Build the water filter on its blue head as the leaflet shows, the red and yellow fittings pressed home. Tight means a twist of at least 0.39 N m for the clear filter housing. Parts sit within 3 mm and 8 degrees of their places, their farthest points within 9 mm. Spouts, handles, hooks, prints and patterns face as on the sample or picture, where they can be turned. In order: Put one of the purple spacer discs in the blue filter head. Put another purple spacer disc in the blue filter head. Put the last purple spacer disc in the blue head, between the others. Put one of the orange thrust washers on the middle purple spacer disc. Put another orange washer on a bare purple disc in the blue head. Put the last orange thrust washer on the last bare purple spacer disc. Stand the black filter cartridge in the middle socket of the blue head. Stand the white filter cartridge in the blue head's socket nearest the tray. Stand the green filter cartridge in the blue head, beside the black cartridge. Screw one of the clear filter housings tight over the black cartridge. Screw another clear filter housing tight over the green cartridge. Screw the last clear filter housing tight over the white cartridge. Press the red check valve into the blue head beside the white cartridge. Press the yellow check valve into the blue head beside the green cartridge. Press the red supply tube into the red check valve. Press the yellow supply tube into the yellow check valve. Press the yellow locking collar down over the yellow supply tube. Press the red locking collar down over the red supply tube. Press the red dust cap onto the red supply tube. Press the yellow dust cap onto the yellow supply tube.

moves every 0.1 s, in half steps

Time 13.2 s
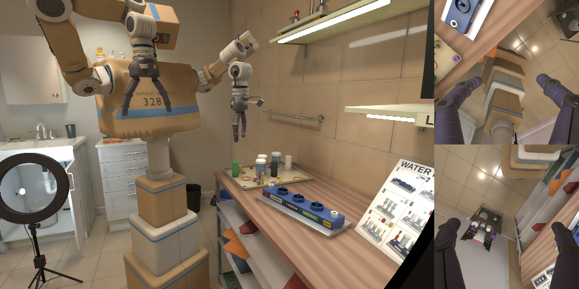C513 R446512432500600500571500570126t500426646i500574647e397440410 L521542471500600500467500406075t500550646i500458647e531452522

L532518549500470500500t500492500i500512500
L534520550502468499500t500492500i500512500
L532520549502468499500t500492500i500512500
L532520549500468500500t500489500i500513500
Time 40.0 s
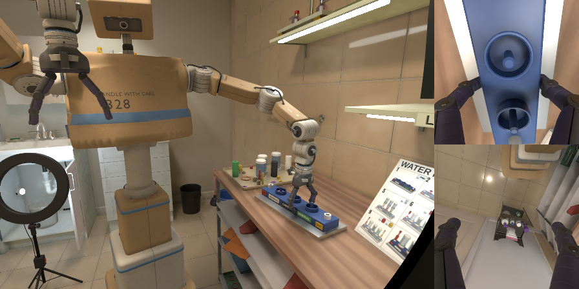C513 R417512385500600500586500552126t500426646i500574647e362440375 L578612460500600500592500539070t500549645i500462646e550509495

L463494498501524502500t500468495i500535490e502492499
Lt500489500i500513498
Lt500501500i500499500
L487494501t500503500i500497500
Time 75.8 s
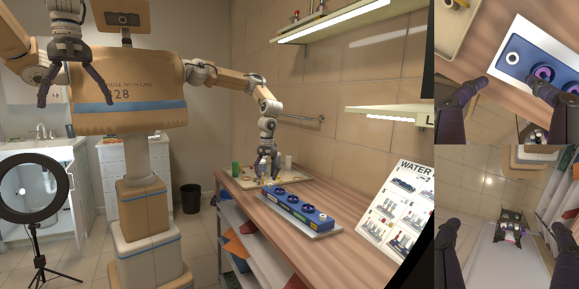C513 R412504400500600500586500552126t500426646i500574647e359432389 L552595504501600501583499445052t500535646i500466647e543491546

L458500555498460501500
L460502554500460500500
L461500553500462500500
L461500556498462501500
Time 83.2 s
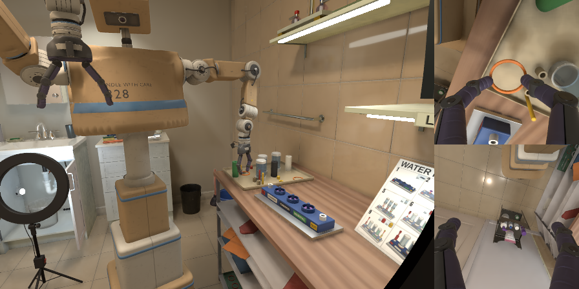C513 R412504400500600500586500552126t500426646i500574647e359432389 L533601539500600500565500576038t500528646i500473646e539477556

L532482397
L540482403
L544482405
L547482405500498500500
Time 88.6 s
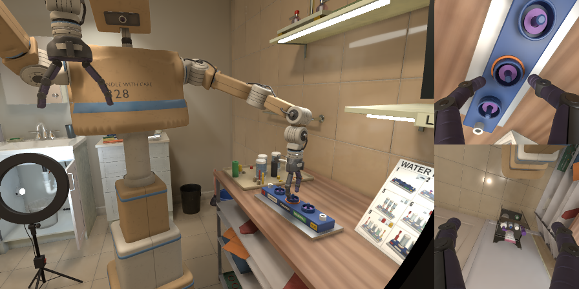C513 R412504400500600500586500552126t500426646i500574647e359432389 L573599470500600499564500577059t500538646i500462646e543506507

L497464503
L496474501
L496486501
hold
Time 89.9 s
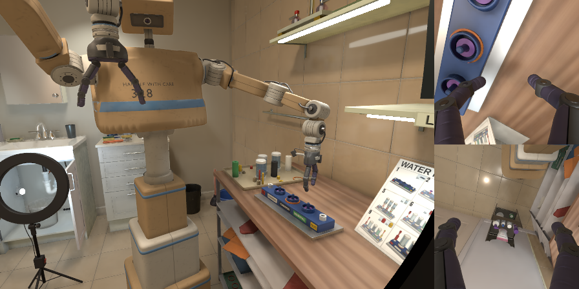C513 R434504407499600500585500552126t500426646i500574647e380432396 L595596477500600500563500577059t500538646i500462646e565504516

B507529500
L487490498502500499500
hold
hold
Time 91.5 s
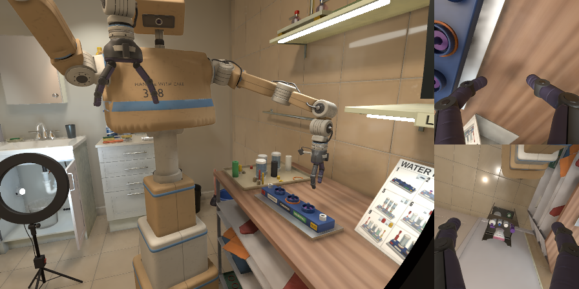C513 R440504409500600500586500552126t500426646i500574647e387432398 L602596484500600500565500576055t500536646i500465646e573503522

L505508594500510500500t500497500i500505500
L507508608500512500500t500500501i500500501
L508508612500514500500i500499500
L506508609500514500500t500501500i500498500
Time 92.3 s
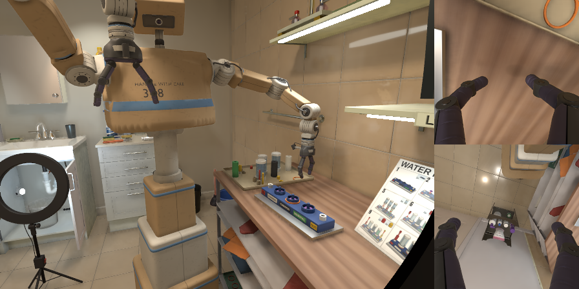C513 R440504409500600500586500552126t500426646i500574647e387432398 L606601526500600501577500563053t500535646i500465646e572496551

L508512612499512498500
L507514608500512500500
L508516603500512500500
L507518590500510500500
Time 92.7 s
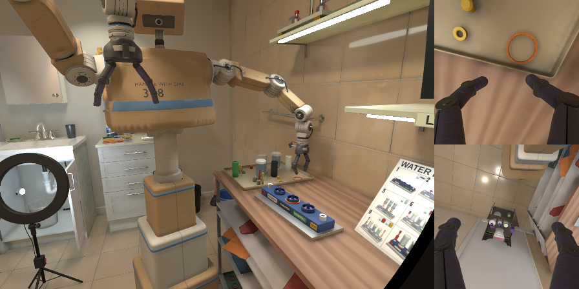C513 R440504409500600500586500552126t500426646i500574647e387432398 L608605549500600500583500556053t500535646i500465646e570494557

L501520565500508500500
L498522534
L498516513
hold
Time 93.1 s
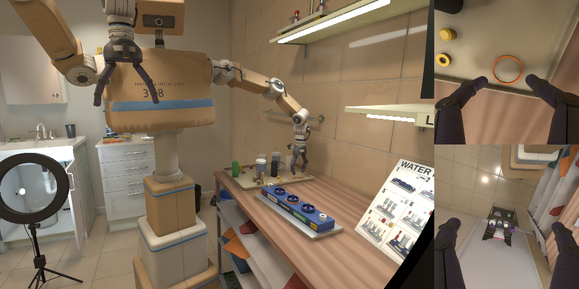C513 R440504409500600500586500552126t500426646i500574647e387432398 L609609558499600500585501553053t500535646i500465646e569499556

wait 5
L497496500
hold
L497496500
hold
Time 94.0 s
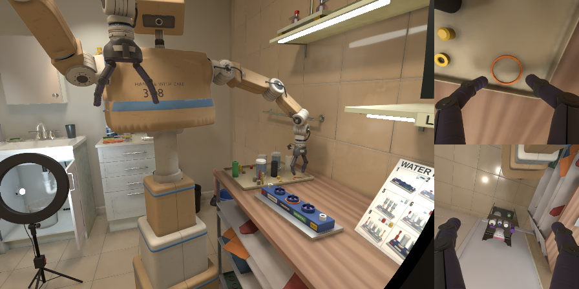C513 R440504409500600500586500552126t500426646i500574647e387432398 L609610558500600500585500553053t500535646i500465646e569499556

hold
L497506500
L497516500500500497500
L497524500
L496526501
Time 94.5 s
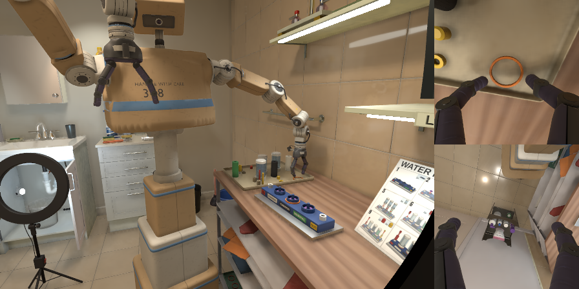C513 R440504409500600500586500552126t500426646i500574647e387432398 L609613557500600500585500553053t500535646i500465646e568502555

L496524501
L496516501
L497506500
hold
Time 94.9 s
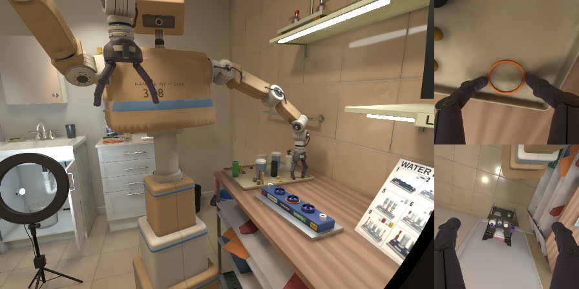C513 R440504409500600500586500552126t500426646i500574647e387432398 L609617558501600500585499553053t500535646i500465646e567507552

hold
Lt500495500i500505500
hold
Lt500495500
Lt500498499i500504499
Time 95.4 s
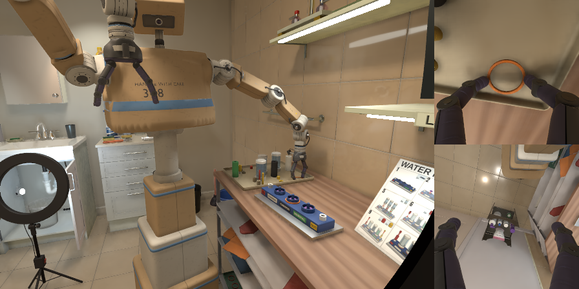C513 R440504409500600500586500552126t500426646i500574647e387432398 L609617557501600500585499553047t500532646i500468646e567507552

Lt500495499i500509498
hold
Lt500494499i500509499
Lt500494499
Lt500493499i500509499
Lt500493499i500510498
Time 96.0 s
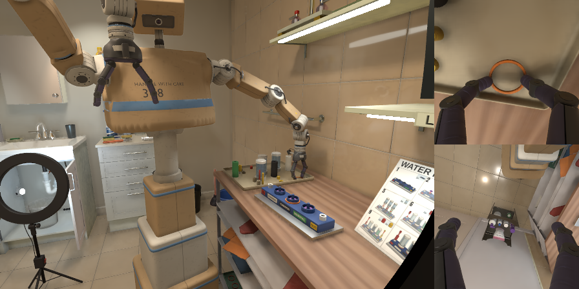C513 R440504409500600500586500552126t500426646i500574647e387432398 L609617557501600500585499553039t500528645i500472646e567507552

Lt500494499i500510498
Lt500493499i500512498
L496494501t500492498i500513497
L496488501t500491498i500514497
L498476501i500514496
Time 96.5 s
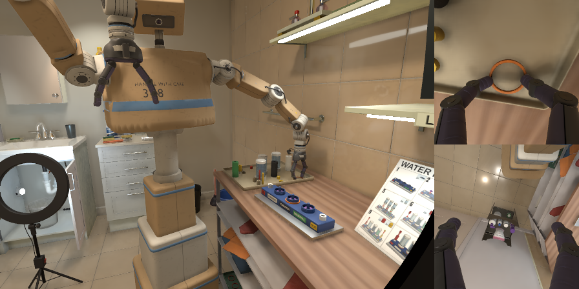C513 R440504409500600500586500552126t500426646i500574647e387432398 L609616557501600500585499553038t500528646i500473646e568506553

L498466501
L496464501
L494470500
L494480500
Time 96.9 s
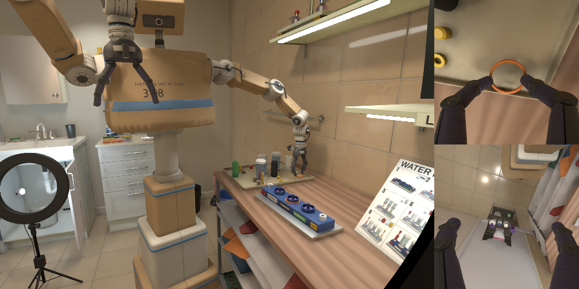C513 R440504409500600500586500552126t500426646i500574647e387432398 L609610557501600500585499553038t500528646i500473646e569499556

hold
hold
hold
L495488491
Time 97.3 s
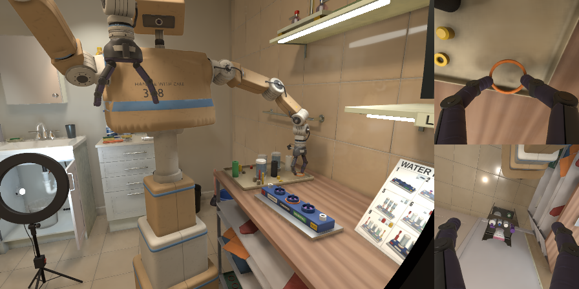C513 R440504409500600500586500552126t500426646i500574647e387432398 L609610557501600500585499553038t500528646i500473646e569498557

L491478478
L484472455
L476470430
L472470407
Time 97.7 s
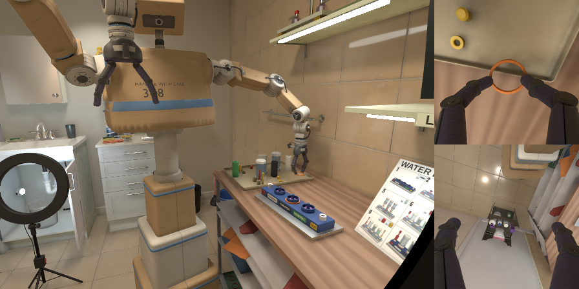C513 R440504409500600500586500552126t500426646i500574647e387432398 L606605547501600500585499553038t500528646i500473646e569493558

L471472398
L469476392498502501500
L469478395
L467478393
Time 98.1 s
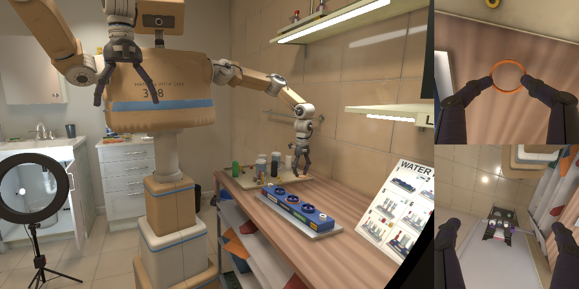C513 R440504409500600500586500552126t500426646i500574647e387432398 L600600525501600500585499553038t500528646i500473646e571493555

L469480395
L467480390
L469482392e511528434
L469482395
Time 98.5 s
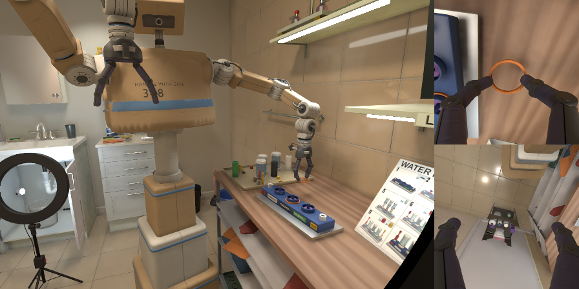C513 R440504409500600500586500552126t500426646i500574647e387432398 L595597503501600500585500553038t500528646i500473646e573499545

L469482392
L466484392
L467484393
L467484393e498508398
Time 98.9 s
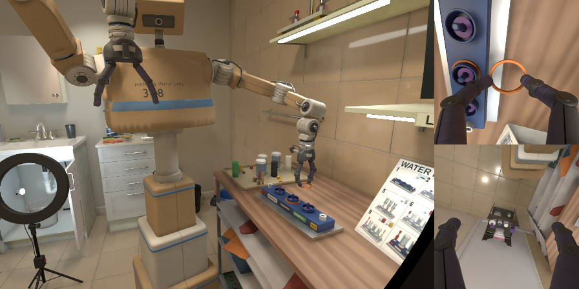C513 R440504409500600500586500552126t500426646i500574647e387432398 L589594480500600500585500553038t500528646i500473646e573504529

L467484393500502500500e496494392
L470486393e489488390
L471488398e479490391
L474494413
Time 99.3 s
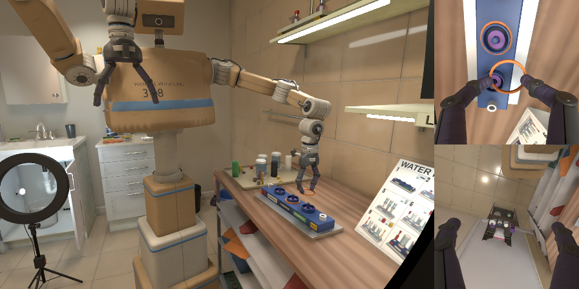C513 R440504408500600500586500552126t500426646i500574647e387432398 L583592459500600500586500552038t500528646i500473646e571502508

L476498430
L483508456
L493512480
L496510495
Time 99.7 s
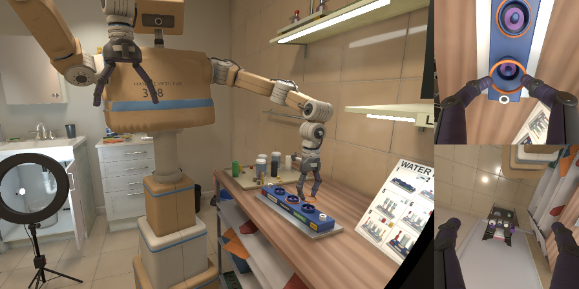C513 R440504409500600500586500552126t500426646i500574647e387432398 L581595450500600500586500552038t500528646i500473646e566503497

hold
hold
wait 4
L497496505
hold
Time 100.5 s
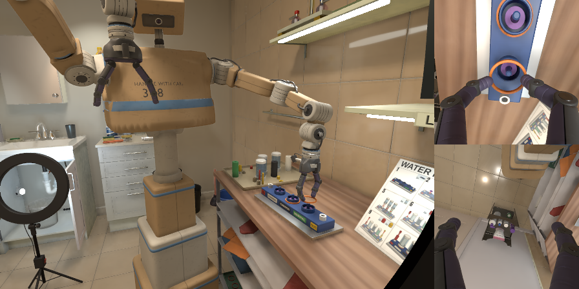C513 R440504409500600500586500552126t500426646i500574647e387432398 L581595450500600500586500552038t500528646i500473646e566503497

L497496503
hold
hold
L497502500
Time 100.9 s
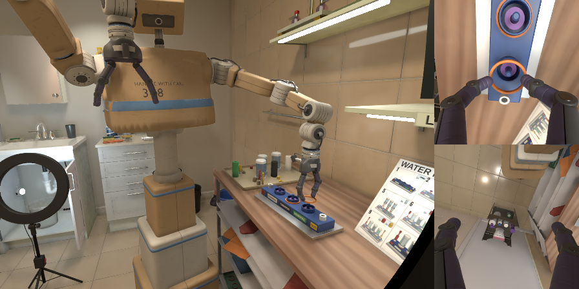C513 R440504409500600500586500552126t500426646i500574647e387432398 L581595450500600500586500552038t500528646i500473646e566503497

L500508500
L500514500503500500500
L498516501
L496518501500500500500
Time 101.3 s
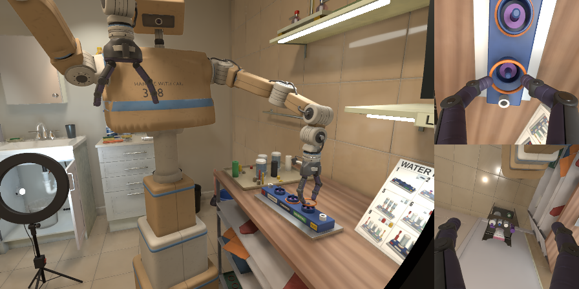C513 R440504409500600500586500552126t500426646i500574647e387432398 L581598450500600501586500552038t500528646i500473646e564504494

L495520504
L495520504
L497516503
Lt500495499i500508498
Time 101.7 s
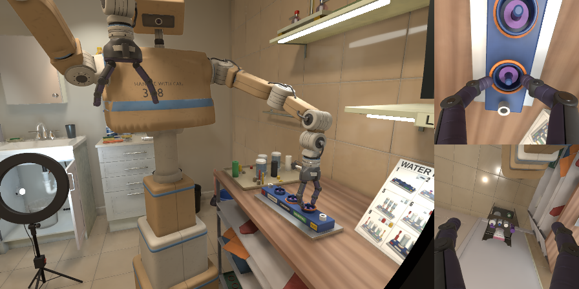C513 R440504409500600500586500552126t500426646i500574647e387432398 L581603450500600501586500552038t500528646i500473646e562507493

Lt500504500i500498500
Lt500510500i500490500
Lt500511500i500488500
L497498503i500490501
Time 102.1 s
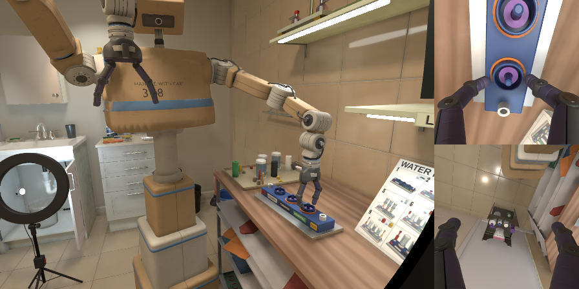C513 R440504409500600500586500552126t500426646i500574647e387432398 L581603450500600501586500552052t500536646i500467646e562507493

Lt500503500i500496500
hold
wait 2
L497484503
L497472503
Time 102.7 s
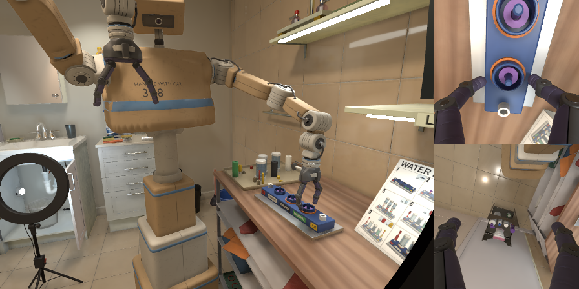C513 R440504409500600500586500552126t500426646i500574647e387432398 L581602450500600501586500552059t500539646i500463646e562507493

L497466503
L497468503
L496478501
L497490503
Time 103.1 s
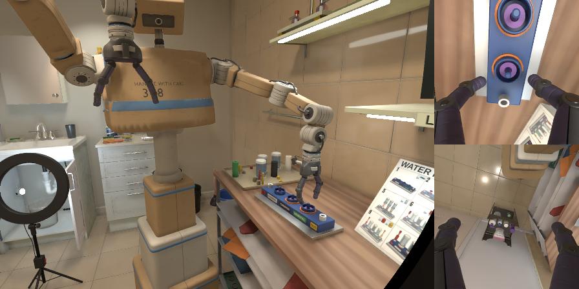C513 R440504409500600500586500552126t500426646i500574647e387432398 L581597450500600500586500552059t500539646i500463646e565504495

hold
hold
B496501500
B485504500
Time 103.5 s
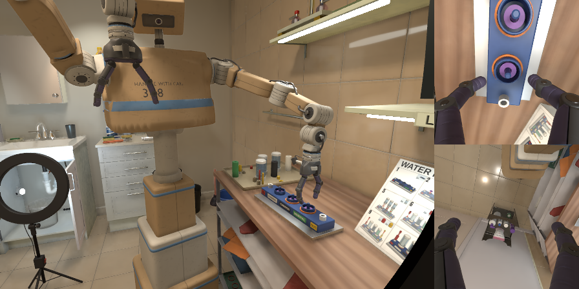C513 R440504409500600500586500552126t500426646i500574647e387432399 L581597451500600501586500552059t500539646i500463646e565504495

B469508500
B456511500
B448512500
B448512500
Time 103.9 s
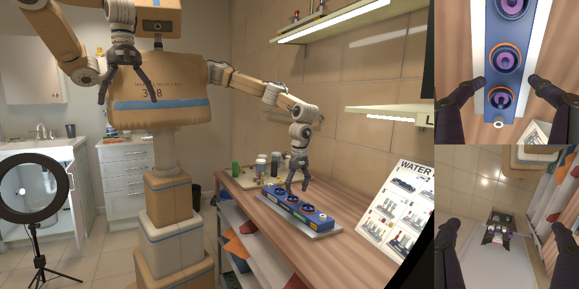C513 R434504428500600500585500552126t500426646i500574647e381432414 L575597469500600500586500552059t500539646i500463646e560504512

B456511501
B470508501
B485504500
hold
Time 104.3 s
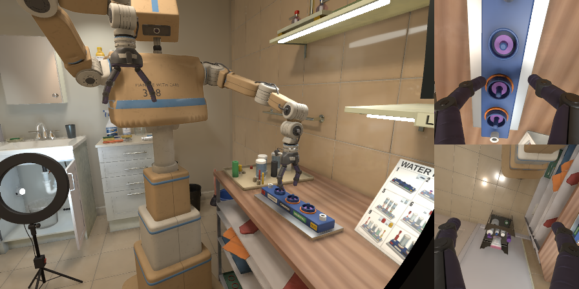C513 R431504439500600500585500552126t500426646i500574647e378432427 L572597480500600500585500552059t500539646i500463646e555504523

hold
hold
hold
hold
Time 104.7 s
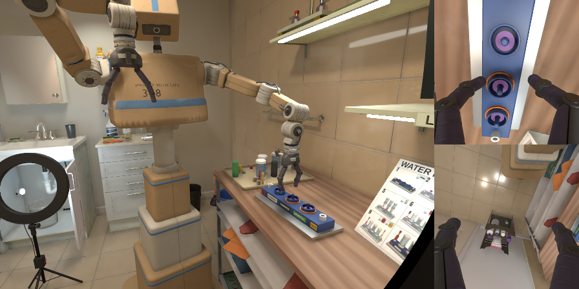C513 R431504438500600500586500552126t500426646i500574647e378432427 L572597479500600501586500552059t500539646i500463646e556504524

hold
hold
hold
hold
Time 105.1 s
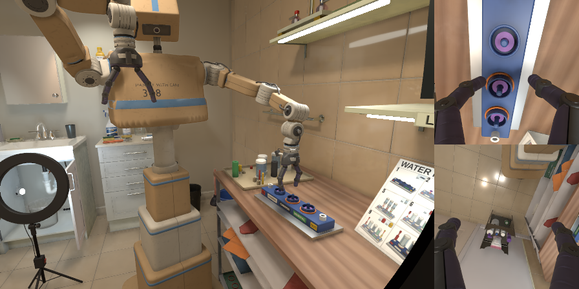C513 R431504437500600500586500552126t500426646i500574647e378432427 L572597479500600501586500552059t500539646i500463646e556504524

hold
L496486511t500498500i500503500
L496476522t500494500i500509499
L495468549t500498500i500503500
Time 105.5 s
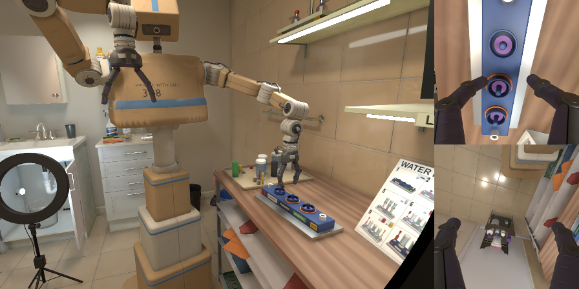C513 R431504438500600500585500552126t500426646i500574647e378432427 L572594482500600500585500552051t500535646i500467646e557503527

L495468576t500493499i500509499e539478580
L494472599t500500501i500497501e541466595
L491478611e533464604
L490482616t500503501
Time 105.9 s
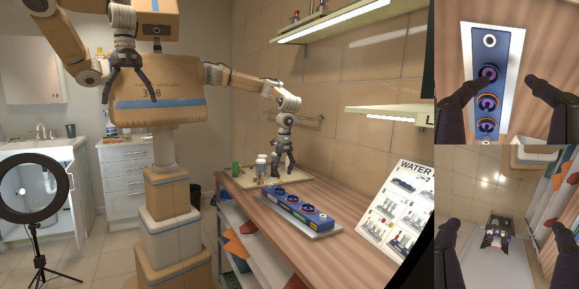C513 R431504438500600500585500552126t500426646i500574647e378432427 L571590502501600500585499552051t500534646i500467647e565498546

L490484616
L491484614
L491484614
L491486614
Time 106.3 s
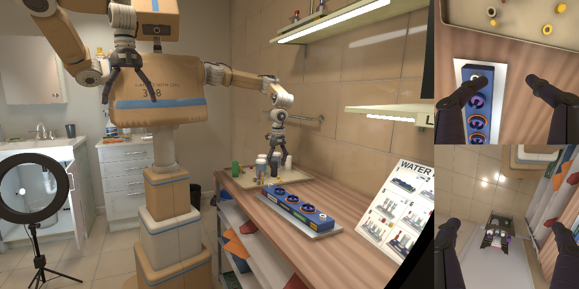C513 R431504438500600500585500552126t500426646i500574647e378432427 L570587525500600500585500552053t500535646i500466647e566492569

L493486613
L493486613
L491484614
L491484611
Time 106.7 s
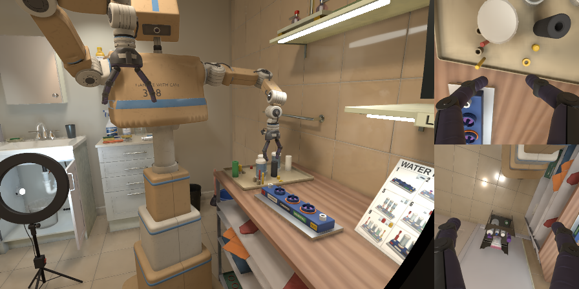C513 R431504438500600500585500552126t500426646i500574647e378432427 L569585548500600500586500552053t500535646i500465647e561483588

L491484614
L491486614
L491486611
L494484614
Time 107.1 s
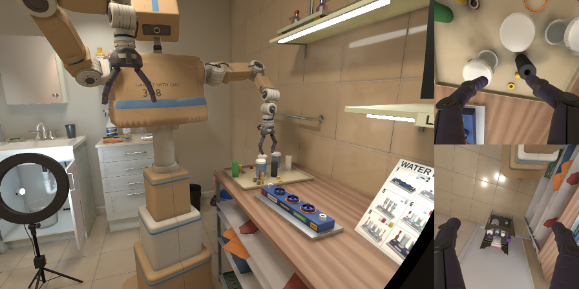C513 R431504438500600500585500552126t500426646i500574647e378432427 L567582571500600500586500552053t500535646i500465647e553471601

L493486613
L493492616e456462538
L491502611
L493528602
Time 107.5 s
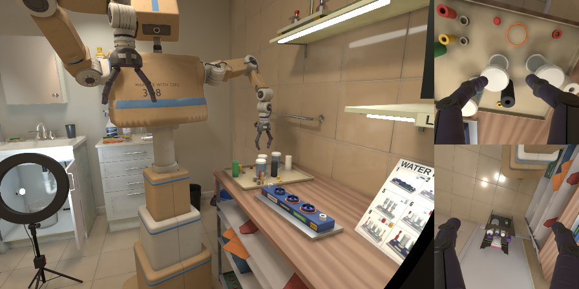C513 R431504438500600500585500552126t500426646i500574647e378432427 L566582594500600500585500552053t500535646i500465647e544463609

L493554589
L494578563499500498500
L496590544
L497584524e551572449
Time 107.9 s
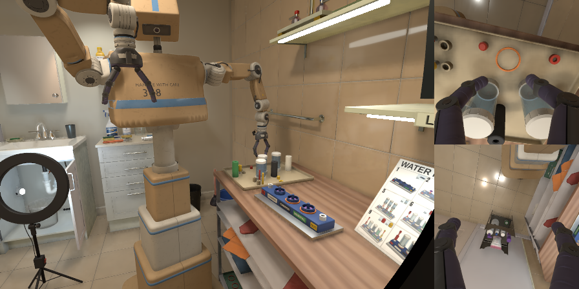C513 R431504438500600500585500552126t500426646i500574647e378432427 L566599606500600499586500552053t500535646i500465647e549472606

L498568513e547564445
L494550505
L494536500
L497516500
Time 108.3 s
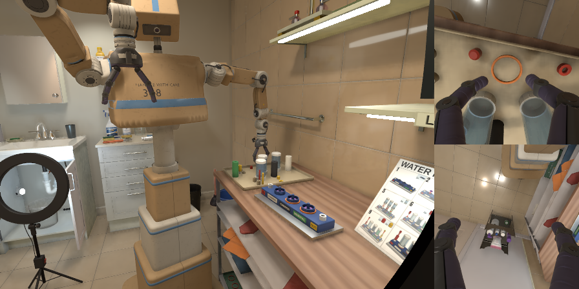C513 R431504438500600500585500552126t500426646i500574647e378432427 L566609607500600500586500552053t500535646i500465647e556483597

L497506500
hold
hold
L498504501
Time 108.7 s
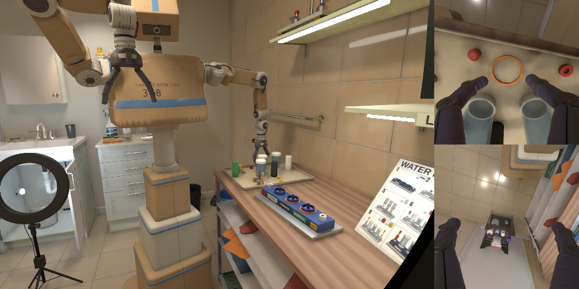C513 R431504438500600500585500552126t500426646i500574647e378432427 L566610607500600500586500552053t500535646i500465647e557484596

L498514501501500502500
L497524500
L497526500e502536487
L497522500
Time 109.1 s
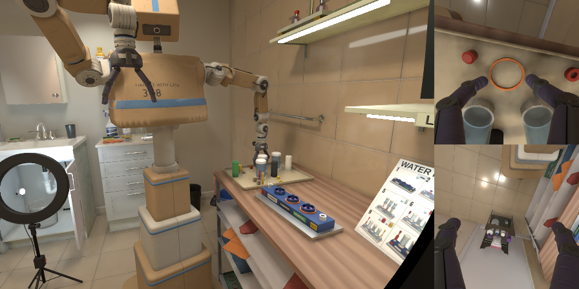C513 R431504438500600500585500552126t500426646i500574647e378432427 L566615607499600500586501552053t500535646i500465647e558490593

L497516503
hold
L497500500
hold
Lt500495500i500505500
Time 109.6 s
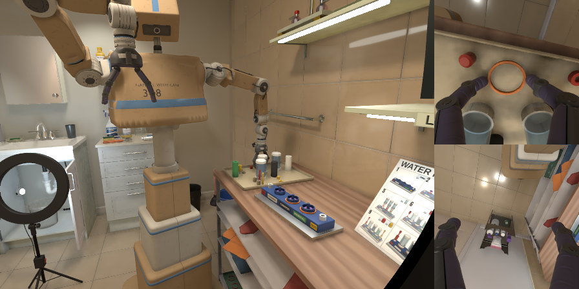C513 R431504438500600500585500552126t500426646i500574647e378432427 L566617607499600500586500552053t500535646i500465647e558492592

hold
Lt500494500i500505500
Lt500497499i500504499
Lt500495498i500509498
hold
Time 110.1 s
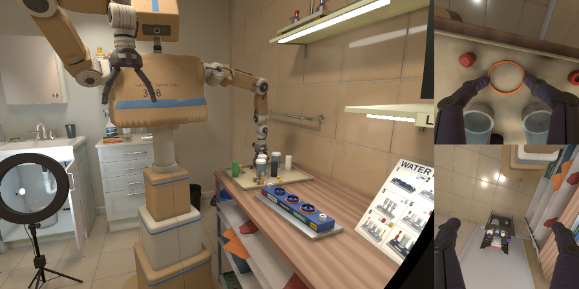C513 R431504438500600500585500552126t500426646i500574647e378432427 L566617607500600500586500552047t500532646i500468647e558492592

L498498501t500494499i500510498
Lt500494499i500508499
Lt500495500i500507499
Lt500494499i500509498
Lt500493499i500510498
Lt500493498i500511497
Lt500492498i500513497
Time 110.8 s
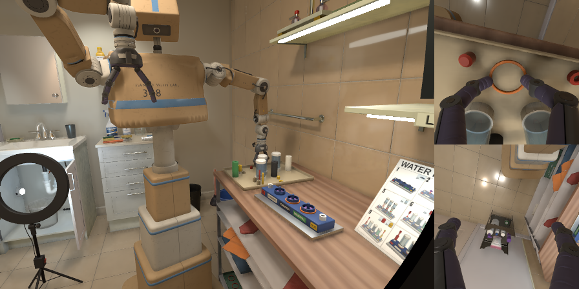C513 R431504438500600500585500552126t500426646i500574647e378432427 L566617607500600500586500552038t500528645i500473646e558492592

L497496500t500491498
L497492500
L497482500
L496470501
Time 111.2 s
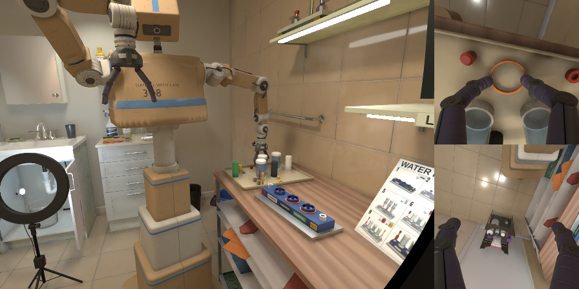C513 R431504438500600500585500552126t500426646i500574647e378432427 L566615607500600500586500552038t500528646i500473646e558491593

L496466501
L497468500
L497476500
hold
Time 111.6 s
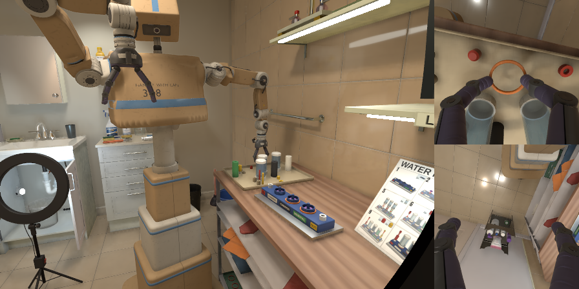C513 R431504438500600500585500552126t500426646i500574647e378432427 L566610607500600500586500552038t500528646i500473646e557484596

hold
hold
hold
L498482501
L498464501
